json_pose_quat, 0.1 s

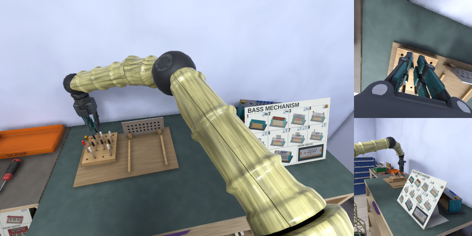R 787 350 114, 0 -1 -100, 12 -99 1, 15. Base. Head -5 41. Camera 135 -8 694, 75 -7 -65, -9 -100 0
{"arm": {"position": [0.787, 0.350, 0.114], "rotation": [0.005, 0.998, 0.058, 0.001], "gripper": 0.015}, "base": [0.000, 0.000, 0.000], "head": [-0.091, 0.712]}

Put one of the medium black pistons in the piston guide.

{"arm": {"position": [0.787, 0.350, 0.112], "rotation": [0.005, 0.998, 0.058, 0.002]}}
